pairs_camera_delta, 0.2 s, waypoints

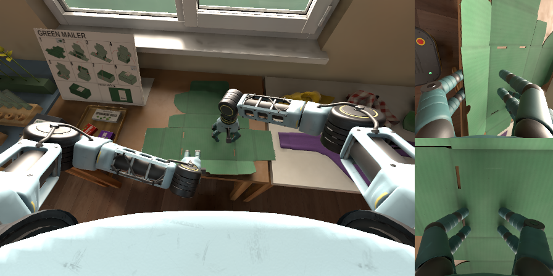R 77 -9 737, 0 47 88, -100 -1 1, 49, tips 19 -33 131, 19 32 131, -19 33 131, -19 -32 131. L -53 103 641, 0 -1 100, 1 -100 -1, 54, tips 19 33 131, 19 -37 131, -19 -37 131, -19 33 131. Base. Head 0 62. Camera 1444, 0 -47 -88

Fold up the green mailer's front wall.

R: position x=+1 y=+4 z=+5 rotation rx=-0.4 ry=-0.4 rz=+0.4 grip=+3 thumb thumb_x=+0 thumb_y=+0 thumb_z=+0 index index_x=+0 index_y=+3 index_z=+0 middle middle_x=+0 middle_y=+2 middle_z=+0 ring ring_x=+0 ring_y=-2 ring_z=+0 | L: position x=+1 y=-45 z=-3 rotation rx=-9.1 ry=-0.4 rz=+0.2 grip=-15 thumb thumb_x=+0 thumb_y=+0 thumb_z=-1 index index_x=+0 index_y=+6 index_z=+0 middle middle_x=+0 middle_y=+6 middle_z=+0 ring ring_x=+0 ring_y=+1 ring_z=+0 | base forward=+0 left=-1 turn_left=+0.0 | head pan=-0.1 tilt=-0.1
